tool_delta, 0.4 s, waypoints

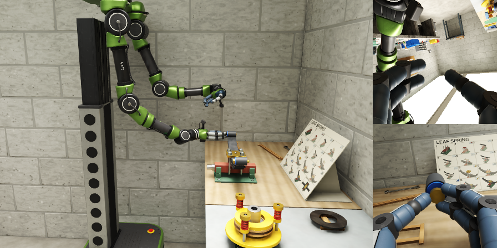R 210 434 1603, 99 -2 -11, -11 0 -99, 8, tips 0 -13 145, 12 17 147, -12 8 146. L 131 262 1642, -48 28 -83, 78 -31 -55, 25, tips 0 22 145, 12 -20 147, -12 -21 146. Base. Camera 1435, 0 23 97, 100 -1 0

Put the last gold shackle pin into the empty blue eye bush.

R500500500500500500513t500493500i500506500m500512501 L500500500500500500501t500500500i500500500m500500500 B500500500
